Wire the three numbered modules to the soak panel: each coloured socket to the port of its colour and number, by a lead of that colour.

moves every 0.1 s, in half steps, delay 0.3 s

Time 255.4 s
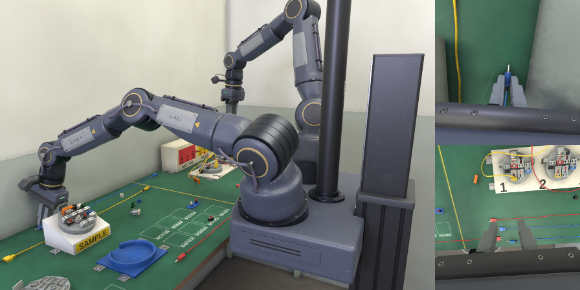C514 R510556588492600504548500588034e566461539 L367615484472596499414476546009e452526465

L511434503
L515424509
L518418514
R498500499502498500500 L528410520
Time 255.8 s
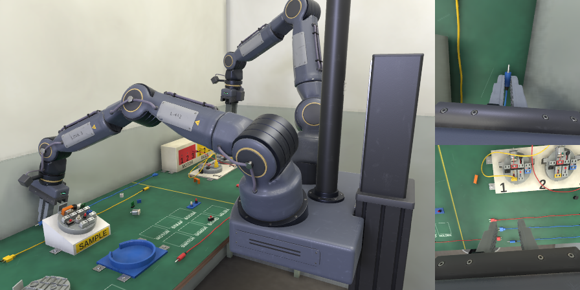C514 R510556588492600504548500588034e566461539 L367610485472596500415476546009e453521465

R493502498504492499500 L537404524
R476506496509480496500 L543400530e546442517
R457512494515466492500 L548398533
R438518493520450491500 L550402533
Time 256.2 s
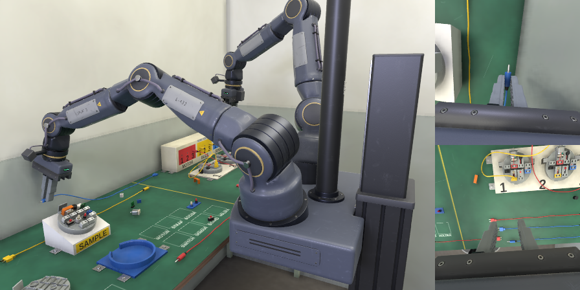C514 R510556588493600504547500588034e566461539 L371592488472596500415476546009e458509466

R425522490526440489500 L552408526
R417522488528434487500 L567424512
R417522490528434487500 L580450490
R417522490528434487500 L593472470
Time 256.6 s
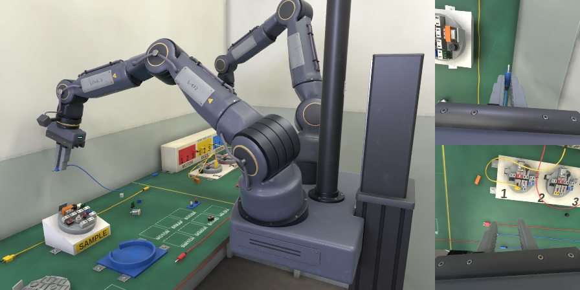C514 R501559588496599513524489596034e558461539 L381571495472596500415475546009e469495469

R417522490530436486500 L603490457
R419522490529438484500 L604498453
R417522490528438479500 L604500453
R417520490528440472500 L602500455
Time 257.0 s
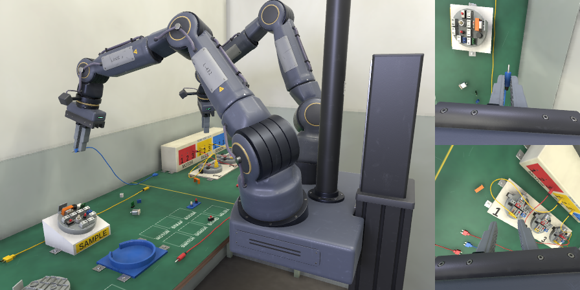C514 R482564586495595531473469591034e544465538 L398559494472596500415475546009e484480467

R421520489531446467500 L594500457
R419522490532446463500 L597500459e572468465
R419520492532448463500 L593500460
R419518492532448463500 L588502465
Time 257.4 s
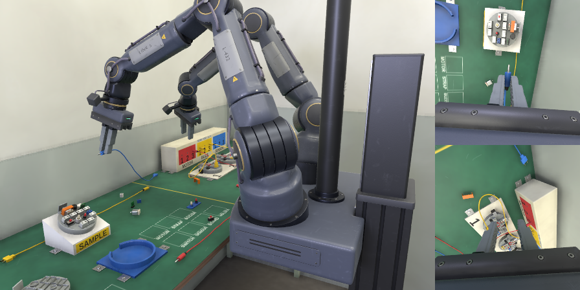C514 R467569584492589545436461566034e528471534 L417559486472596500415475546009e501467458

R421520489532448465500 L580506467
R425524490529452468500 L560516476
R432528493526458471500 L538524486
R453538495517470479500 L517524494
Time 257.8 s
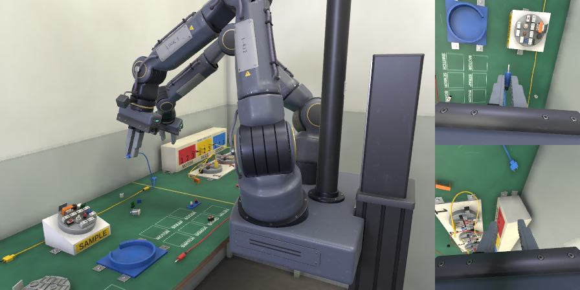C514 R446574582493576564405476519034e511483527 L440559476472596500415475546009e517460449

R472550497511480487500 L508520498
R489558499 L502510500
R500562500
R504562499
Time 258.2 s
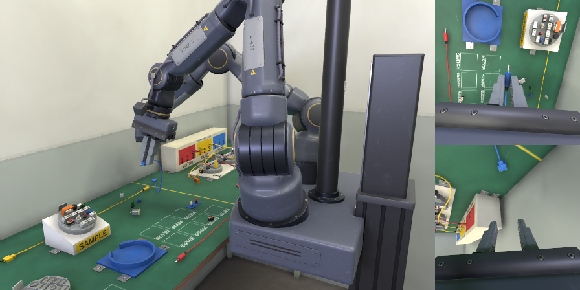C514 R431581580488566574401498486034e500496522 L449564473472596500414476546009e522459447

R502558500
R502542500
R502528500
R502512500
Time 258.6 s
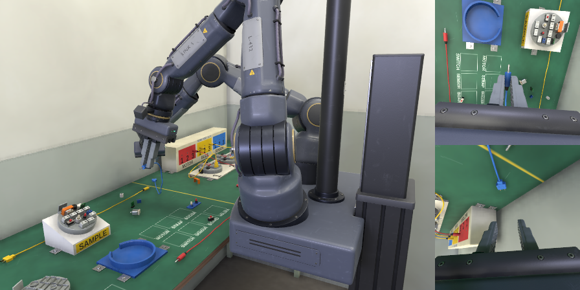C514 R430595580486565575402500482034e495505521 L449565473472596500414476546009e521459448

hold
hold
hold
hold
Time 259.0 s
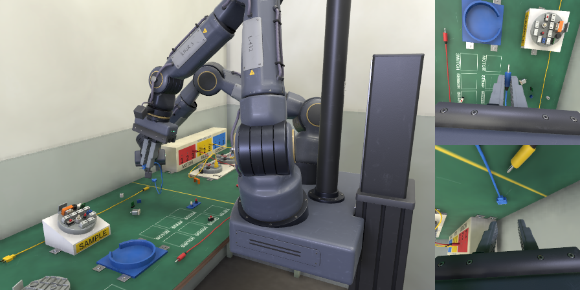C514 R430602580486565575402500482034e493510520 L449565473472596500414476546009e521459448

hold
R502498501
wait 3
R505510503502496500500
R506522507502492500500
R508536508500488500500
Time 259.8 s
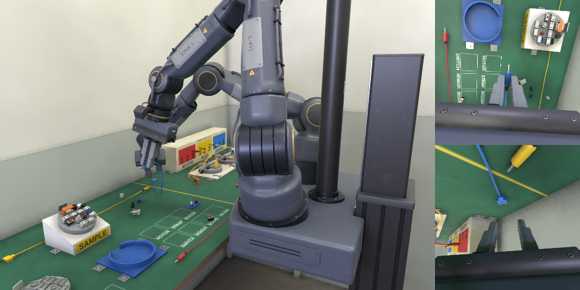C514 R430602581486565575402500482034e493510520 L449565473472596500414476546009e521459448

R509542510500486500500
R506540509500490500500
R503528503500496500500
R502518501 L502498500
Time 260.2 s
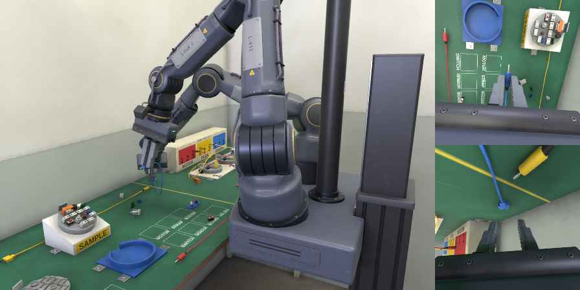C514 R431606582482564575403500477034e492512520 L449565473472596500414476546009e521459448

R502512500
hold
R501504498
hold
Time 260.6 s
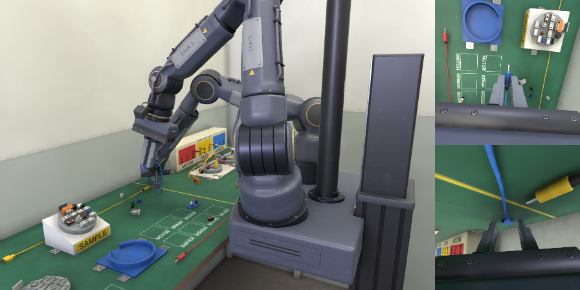C514 R431614583479564574404500473034e491516520 L449565473473596500414476546009e521459448

R501504498500500500466
hold
hold
hold
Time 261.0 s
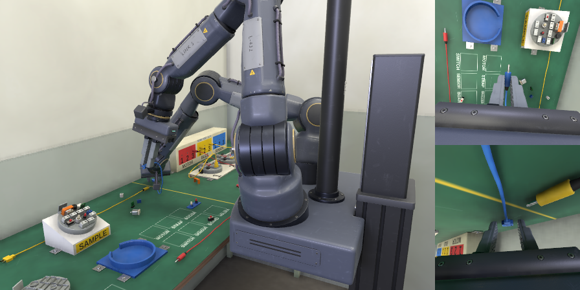C514 R431614583479564574404500473034e490517520 L449565473472596500414476546009e521459448

hold
hold
hold
hold
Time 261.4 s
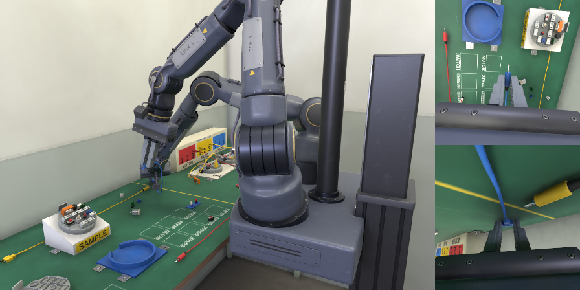C514 R431614583479563574404500472018e490517519 L449565473472596500414476546009e521459448

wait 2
R504490499
R504472499 L502494501
R503442497 L502490501
R503420495 L501488504
R503410495 L501488504
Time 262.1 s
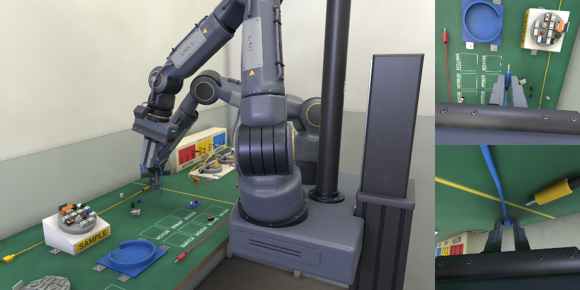C514 R431613583479564574404500473018e490516519 L449565473473596499414476546009e521459448

R503406495 L501488504
R503406495 L500488502
R503406495 L500488502500502500500
R513416493497506503500 L500490500498506500500
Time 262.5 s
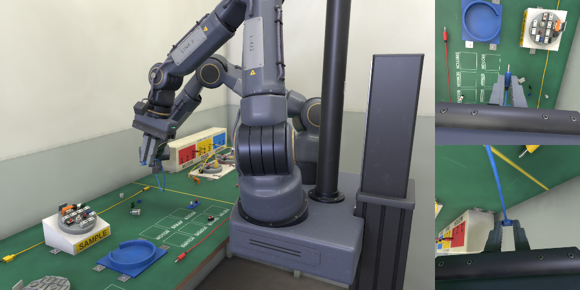C514 R432596582479564574404500472018e495504520 L449563474472596500414476546009e522459447

R524430490490512511500 L497492497498512500500
R544452485483524521500 L492496492498522499500
R562474482477536531500 L488500485496532499500
R575486479472544536500e547450496 L486502479494538500500
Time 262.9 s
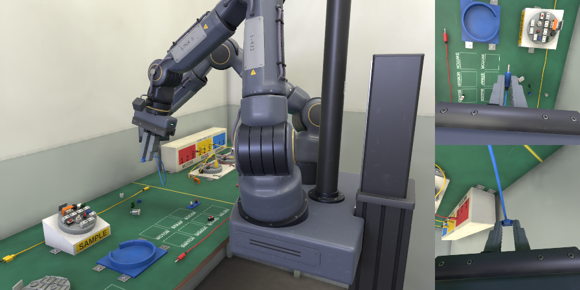C514 R433577581480565573403498475018e503491521 L448561474472596499416476549009e522459446

R580494475468546537500 L486502479493540498500
R583496477467548539500 L486504477493542498500
R579496478469548539500 L484504479493542498500
R578494476469548539500 L486502479493542498500
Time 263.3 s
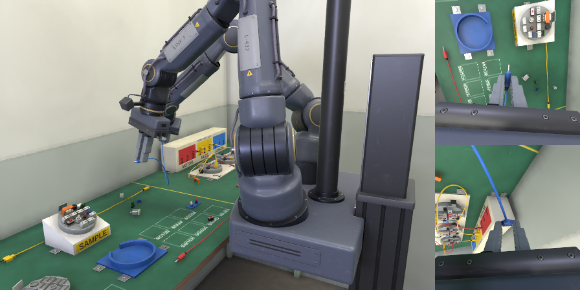C514 R444572578482572567403476499018e513479521 L446561472473596502428478566009e517457440

R578494474469548539500 L486502479494542500500
R577494476468546537500 L486504479494540500500
R577494476468546537500 L486504479493540498500
R573494477470544537500 L486502479493540498500
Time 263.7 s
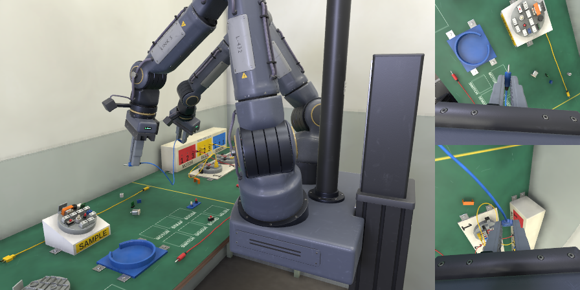C514 R464571572480582553425452546018e527468522 L442562466477597506456484588009e510457433

R569496478472542536500 L488502478494538500500
R552496485480530526500 L492502485496526499500
R535496491486520516500 L494502491496518499500
R516498496494510508500 L497500495
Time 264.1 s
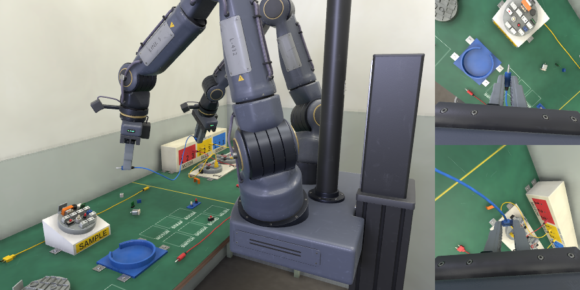C514 R480569567471586542461450577018e543461523 L438563462480598507484490598009e504457427

R506500499499504502500
hold
R502498500
hold
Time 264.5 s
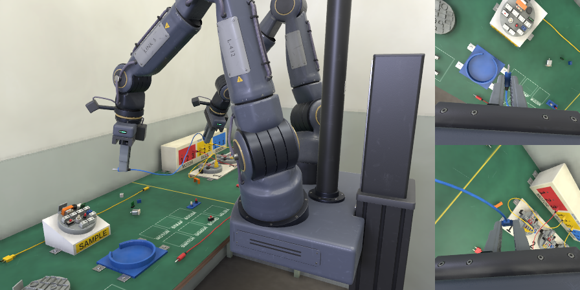C514 R486569565467586538477454586018e552458523 L437563460482598507496492600009e502458425

B500496500
B500489500
B501481500
B501473499
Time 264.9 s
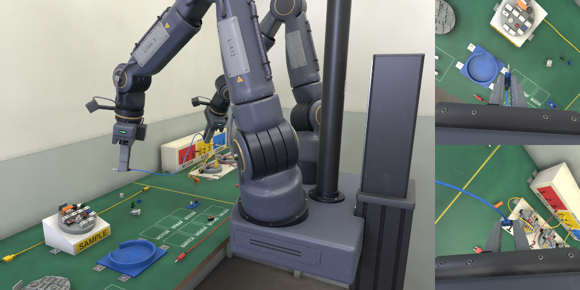C514 R486569565467586538478454586018e552458523 L437563460482598507495492600009e502458425

B502466499
B502458499
B502452499
B502447499
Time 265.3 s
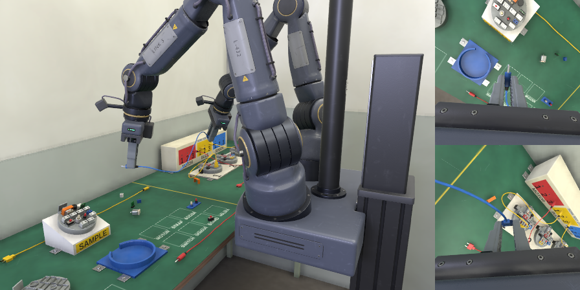C514 R490569573468586538478454586018e555458530 L441563469482598507495492600009e505458432

B502442499
B503438499
B503433499
B503432498
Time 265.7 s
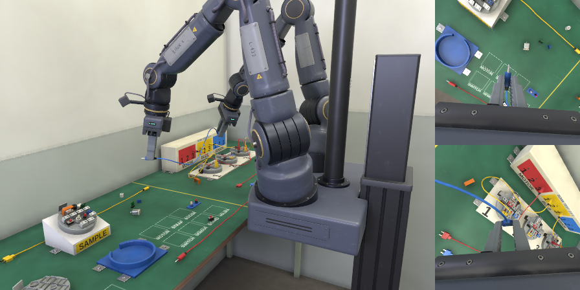C514 R500569593468586538478454586018e564458548 L451563488482598507496492600009e514458450

B503431498
B503428499
B503429499
B503432498
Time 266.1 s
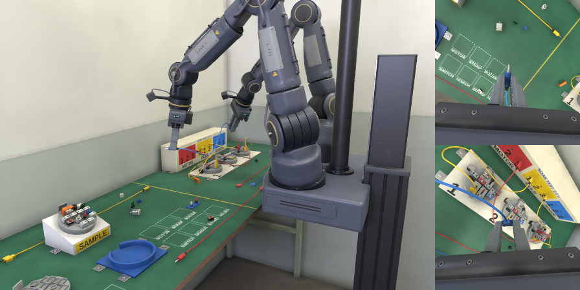C514 R512569616468587538478454586018e577458573 L462563512482598507496492600009e527458476

B503433498
B502436499
B502441499
B502443499
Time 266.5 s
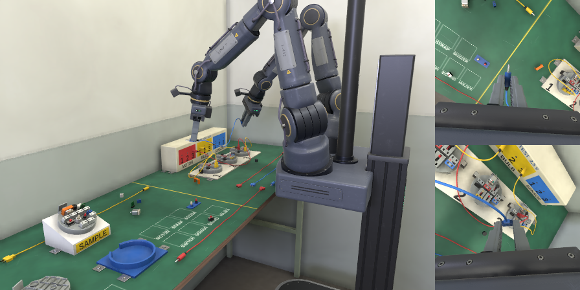C514 R528569648468586539479454586018e592458601 L478563543482598507497492600009e540458504

B502448499
B502455499
B502461499
B502469499
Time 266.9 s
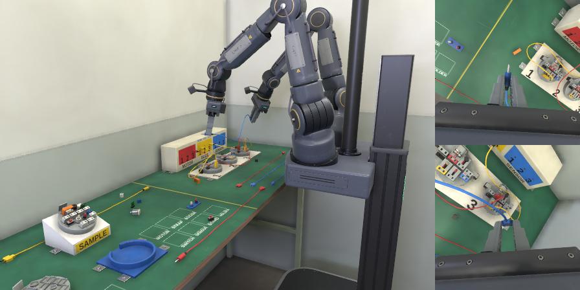C514 R540569671468586539479454586018e604458625 L490563567482598507497492600009e553458528

B501476499
B500485500
B500492500
hold
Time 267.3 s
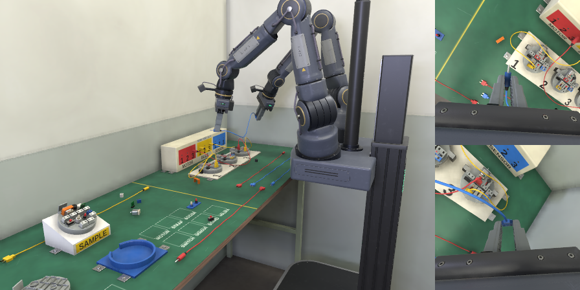C514 R548569685468587539479454586018e612458641 L497563581482598507497492600009e560458544

hold
hold
hold
hold
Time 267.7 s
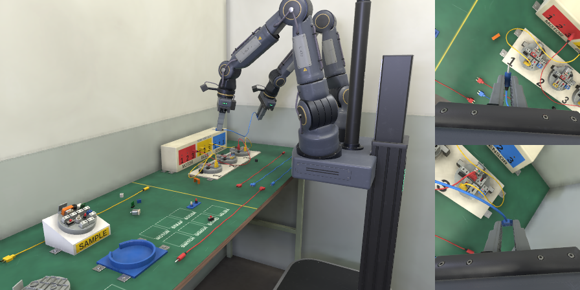C514 R550569688468586539479454586018e614458644 L498563584482598507497492600009e563458548

R499492496498502501500 L502486506500502500500
R495486491494504500500 L498472517500504500500
R488490487487514504500 L490454540498512501500
R481500484481524507500 L482442561496520499500
R475518486474534511500 L468436579495528497500
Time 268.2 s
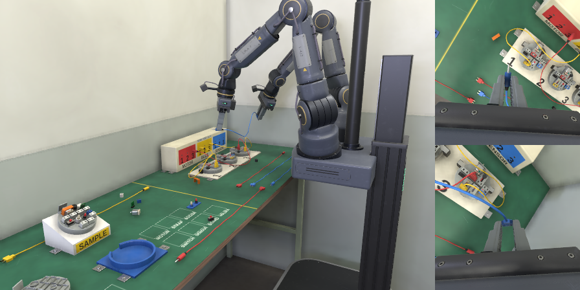C514 R549569687468587539480454586018e615458645 L498562584482598507498492600009e563458547

R472534489468544513500 L461436590495534497500
R470542490466552512500 L456436597494538500500
R470542490467554509500 L458436597494538500500
R473544491472556506500 L461438590496536499500
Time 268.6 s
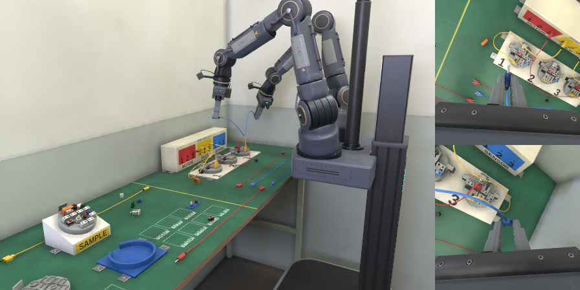C514 R546568685470589533493463593018e613459648 L495553594483598507508494599009e561458552

R477546492479552506500 L464444579498532499500
R480556495493536519500 L473458559498524499500
R483564498507518533500 L483474536498514501500
R487566499516504541500 L494486514
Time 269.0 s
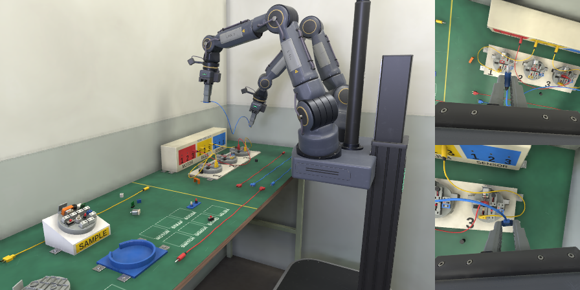C514 R538579683475594521537489592018e601464651 L485537617487599506539499592009e554464566

R492562500519494540500
R496548501516490529500
R500532500510492520500
hold
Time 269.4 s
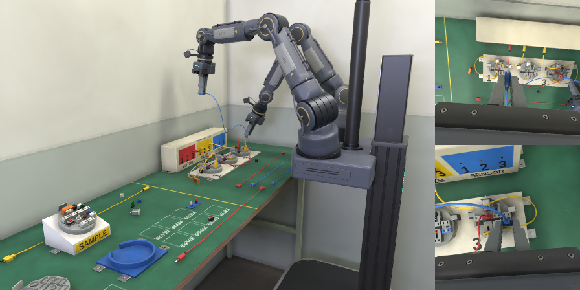C514 R534593683460587527554499584018e586471645 L480531626488599506550500587009e548469573

R501502498 L504498499500502500500
hold
hold
hold
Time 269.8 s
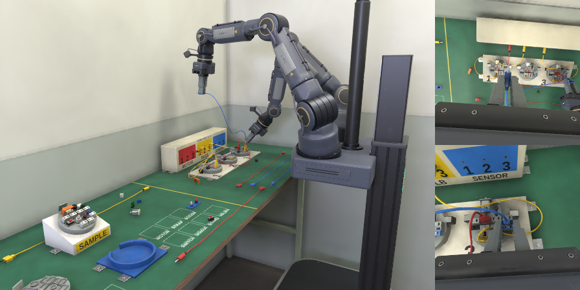C514 R533600683445577531550500587018e575480643 L480531627488599507550500587009e548469573

hold
hold
hold
R502504499
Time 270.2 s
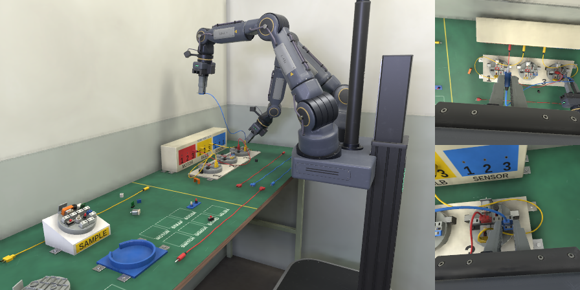C514 R533600683445577531550500587018e575480643 L480531626488599507550500586009e548469573

R502510499502498499500
R502514499
R504516499
R504516499 L502498499
R502514499
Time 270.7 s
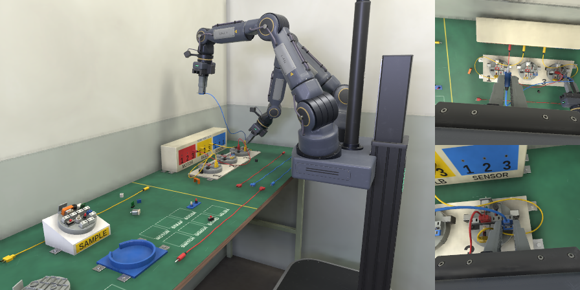C514 R533602683445577531549500587018e574481643 L480531626488599507550500586009e548469573

R502514499500500500500
R502514499
R502512499
hold
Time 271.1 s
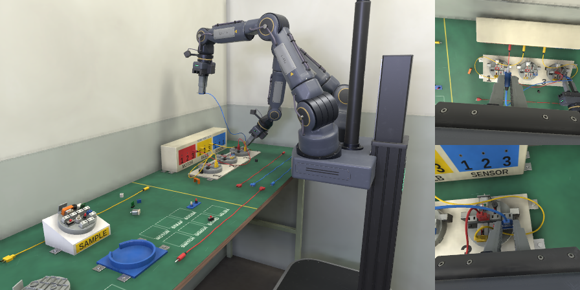C514 R534604683444577532549500587018e571484643 L480531626488599507550500586009e548469573

hold
hold
R504512499
R504516499
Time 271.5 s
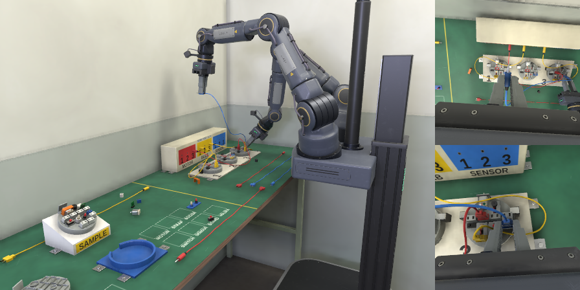C514 R534605683444576532549500587018e570485643 L480531626488599507550500586009e548469574

R504518499
hold
R502508499
R502498499
R502496499
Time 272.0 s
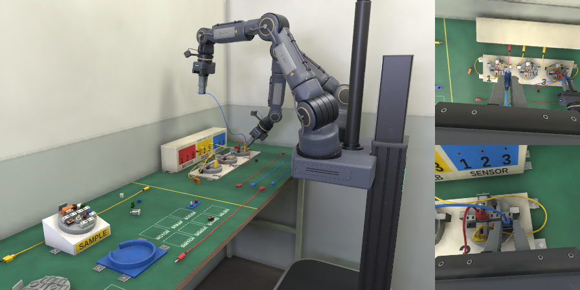C514 R534606683443576532549500587018e570486644 L480531626488599507550500586009e548469574

hold
hold
hold
hold
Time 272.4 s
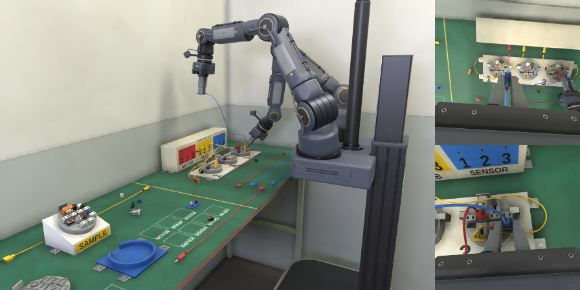C514 R534606683445577531549500587018e571485644 L480531627489599507550500586009e548469573

hold
R502496499502500501512
hold
hold
